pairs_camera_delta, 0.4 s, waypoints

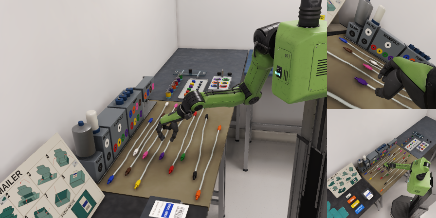R 16 127 1554, -5 90 43, -94 -19 28, 26, tips 15 26 124, 24 68 125, 6 67 125, -10 40 66. Base. Camera 1720, -6 -90 -43

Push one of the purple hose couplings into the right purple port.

position x=+2 y=-1 z=+2 rotation rx=+0.0 ry=+0.0 rz=+0.1 grip=-1 thumb thumb_x=+0 thumb_y=+1 thumb_z=+0 index index_x=+0 index_y=+0 index_z=-1 middle middle_x=+0 middle_y=+0 middle_z=+0 ring ring_x=+0 ring_y=+0 ring_z=+1 | base forward=+2 left=+0 turn_left=+1.1
